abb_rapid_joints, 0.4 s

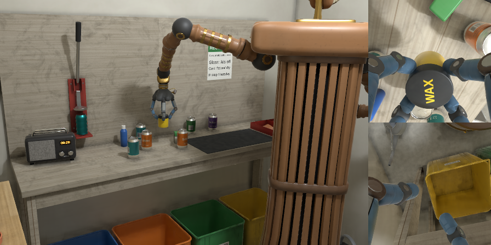R joints 51 48 -107 114 46 -94 -3, 504 -97 -3, 0 0 -100, 34 94 0, 50, tips 0 -35 179, 146 0 158, 0 35 179, -146 0 157. L joints 107 112 -129 100 111 -49 82, 275 823 190, 0 1 -100, 25 -97 0, 58, tips 0 39 178, 39 0 179, 1 -39 178, -38 0 179. Torso joints 514. Base. Camera -1853 351 739, 95 15 -26, 16 -99 1
T_ROB_R: MoveAbsJ [51.1,48.4,-106.6,113.9,45.9,-94.2,-2.7], vmax, fine, tool0;
T_ROB_R: g_MoveTo 49.8;
T_ROB_R: Set_thumb [0.0,-34.7,179.0];
T_ROB_R: Set_index [145.7,0.0,157.9];
T_ROB_R: Set_middle [-0.1,34.7,179.0];
T_ROB_R: Set_ring [-145.5,0.0,157.2];
T_ROB_L: MoveAbsJ [107.0,112.3,-129.4,99.7,110.6,-49.4,81.9], vmax, fine, tool0;
T_ROB_L: g_MoveTo 57.9;
T_ROB_L: Set_thumb [0.0,39.0,178.1];
T_ROB_L: Set_index [39.4,0.3,178.6];
T_ROB_L: Set_middle [0.6,-38.5,178.5];
T_ROB_L: Set_ring [-38.2,-0.3,178.5];
Set_torso [514.4];
Set_base [0.0,0.0,0.0];

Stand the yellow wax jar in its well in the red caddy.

T_ROB_R: g_MoveTo 49.5;
T_ROB_R: Set_thumb [0.0,-34.4,179.4];
T_ROB_R: Set_index [146.0,0.0,157.6];
T_ROB_R: Set_middle [-0.1,34.8,178.9];
T_ROB_R: Set_ring [-145.6,0.0,157.1];
T_ROB_L: MoveAbsJ [102.3,115.2,-127.8,107.4,108.3,-48.8,92.4], vmax, fine, tool0;
T_ROB_L: g_MoveTo 43.3;
T_ROB_L: Set_thumb [0.0,24.1,172.2];
T_ROB_L: Set_index [17.2,0.1,169.2];
T_ROB_L: Set_middle [0.3,-17.4,169.2];
T_ROB_L: Set_ring [-15.3,-0.1,168.3];
